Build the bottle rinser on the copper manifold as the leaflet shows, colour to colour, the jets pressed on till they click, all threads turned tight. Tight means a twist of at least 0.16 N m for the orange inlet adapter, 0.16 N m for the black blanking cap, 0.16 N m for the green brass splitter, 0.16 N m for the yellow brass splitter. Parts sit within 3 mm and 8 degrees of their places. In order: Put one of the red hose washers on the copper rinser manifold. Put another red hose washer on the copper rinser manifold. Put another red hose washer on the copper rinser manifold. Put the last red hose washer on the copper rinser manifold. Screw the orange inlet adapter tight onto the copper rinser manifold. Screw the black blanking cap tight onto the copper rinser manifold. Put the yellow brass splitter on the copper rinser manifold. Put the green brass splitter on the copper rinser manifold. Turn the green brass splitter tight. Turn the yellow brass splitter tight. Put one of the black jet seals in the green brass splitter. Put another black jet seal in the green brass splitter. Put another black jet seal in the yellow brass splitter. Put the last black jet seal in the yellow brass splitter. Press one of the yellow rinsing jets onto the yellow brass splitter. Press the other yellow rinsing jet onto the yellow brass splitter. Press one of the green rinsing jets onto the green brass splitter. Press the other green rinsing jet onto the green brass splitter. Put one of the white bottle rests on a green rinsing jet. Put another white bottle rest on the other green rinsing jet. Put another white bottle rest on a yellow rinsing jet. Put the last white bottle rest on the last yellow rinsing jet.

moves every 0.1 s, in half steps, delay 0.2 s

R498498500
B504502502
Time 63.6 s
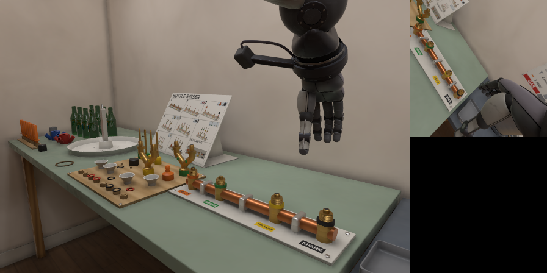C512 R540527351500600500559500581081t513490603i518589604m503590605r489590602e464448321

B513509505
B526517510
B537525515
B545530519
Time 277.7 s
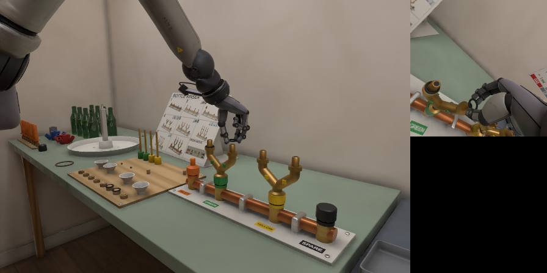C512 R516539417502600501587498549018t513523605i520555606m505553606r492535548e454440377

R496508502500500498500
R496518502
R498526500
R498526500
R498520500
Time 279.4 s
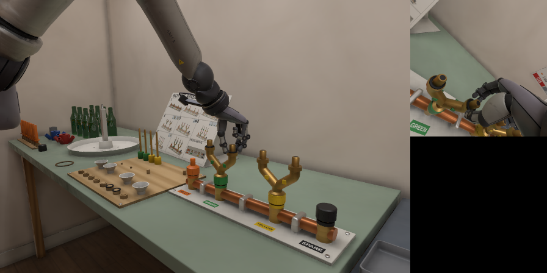C512 R516545417502600501587497549026t513519605i520559606m505557606r492535548e458445374

Rr500499504
hold
Rr500500502
hold
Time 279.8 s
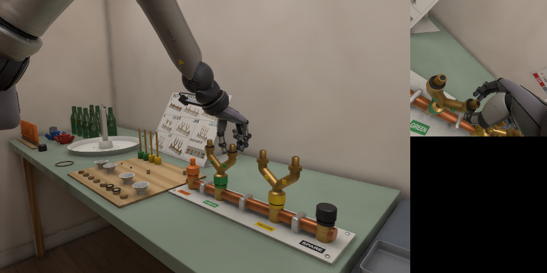C512 R516545417503600501587497549033t513517605i520562606m505563606r492534554e458445374

hold
hold
hold
R496498502
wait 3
R498486500
R498472500
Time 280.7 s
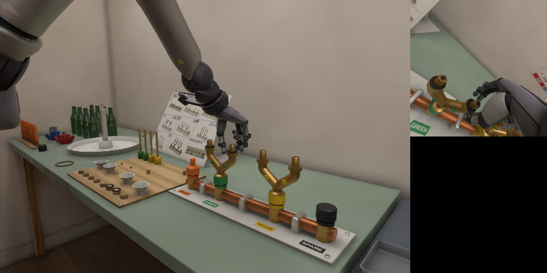C512 R516545417503600501587497549034t513516605i520562606m505563606r492534555e458445374

R498454500
R492444504
R472446520500502500500
R443458537500506500500
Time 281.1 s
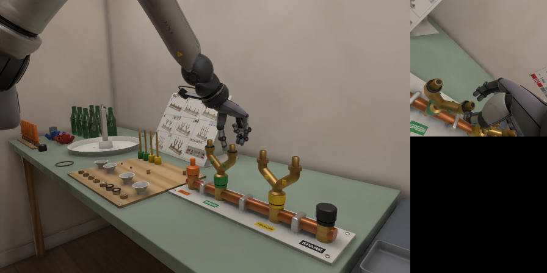C512 R516540417503600501587497549034t513516605i520562606m505563606r492534555e456442375

R413480551500512500500e447464537
R391502552500516500500e453474535
R379520548500520500500e463482533
R375530542500522500500e469490540
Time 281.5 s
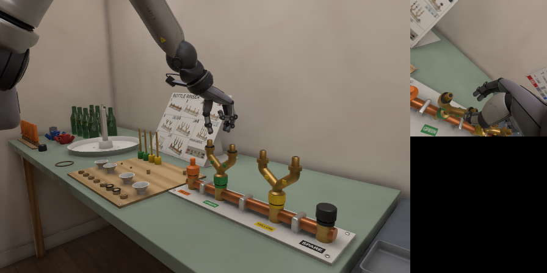C512 R506534424503600502590497544034t513516605i520562606m505563606r492534555e446435382

R373536536500524500500e477496546
R373540532500524502500
R374544526500524502500
R374550522500524502500
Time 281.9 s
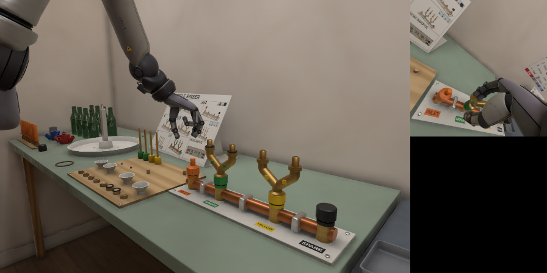C512 R484539431503600501595497531034t513516605i520562606m505563606r492534555e441432388

R376554518500524500500
R378558514500524500500
R380562510500524500500
R384568506500522500500
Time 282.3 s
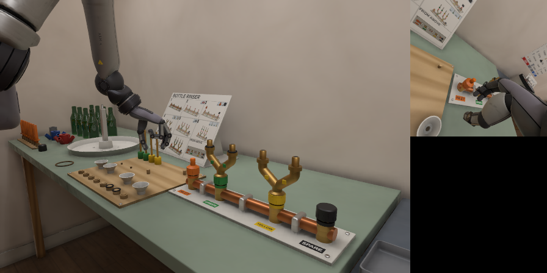C512 R461548435503600501599497517034t513516605i520562606m505563606r492534555e437435401

R394576502500518502500
R408580501500516502500e505594584
R436572499500512502500e529594558
R462558499e539582537
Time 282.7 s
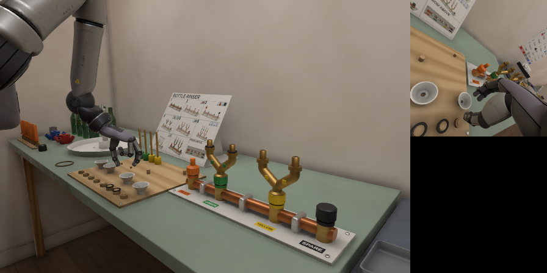C512 R441561436503600500600497504034t513516605i520562606m505563606r492534555e433445419

R484536500e528550516
hold
R498502500500500500500
R500498500
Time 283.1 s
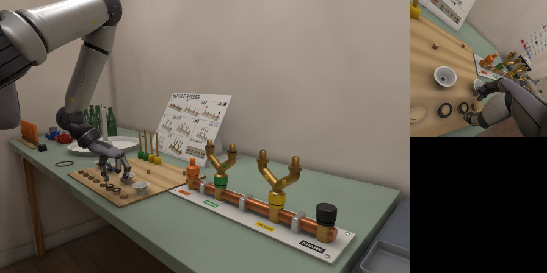C512 R435571436503600500600497499034t513516605i520562606m505563606r492534555e438460428

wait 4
R500500500
hold
hold
R502508500
R502516498
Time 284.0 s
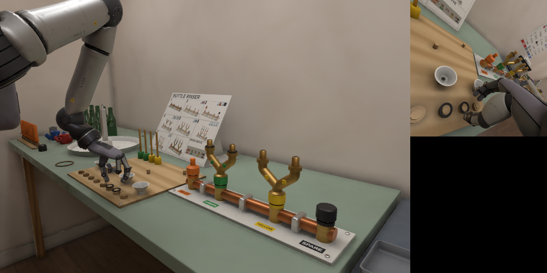C512 R435571436503600500600497499034t513516605i520562606m505563606r492534555e439460428

R502528498
R500534500e514540512
R500532500e524542506
R500524500e522536502
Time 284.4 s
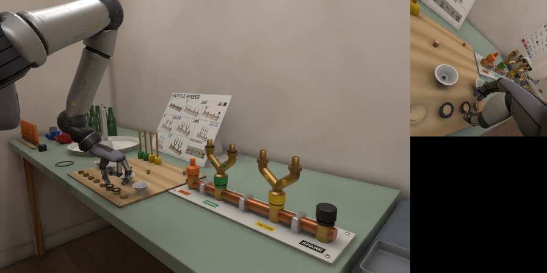C512 R435573436503600500600497499034t513516605i520562606m505563606r492534555e439463429

R500514500e514522500
hold
R498500500
hold
